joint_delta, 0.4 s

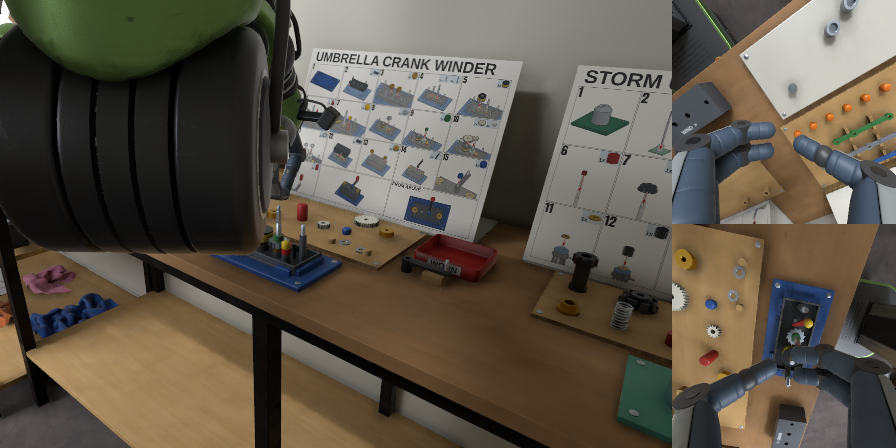R joints -37 -7 114 -17 -69 -157, 419 -4 98, 3 -2 -100, -97 -25 -2, 14, tips 0 -16 130, 12 15 131, -12 15 130. L joints 17 -4 113 -22 -76 -146, 459 376 110, 0 0 -100, 62 79 0, 17, tips 0 18 129, 12 -17 131, -12 -17 131. Torso joints 640. Base. Camera -50 -405 302, 78 51 -37, 56 -83 5

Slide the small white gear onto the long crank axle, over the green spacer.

R541635350425463636499t500500500i500500500m500500500 L500499501500500500499t500499500i500500500m500500500 B500500500
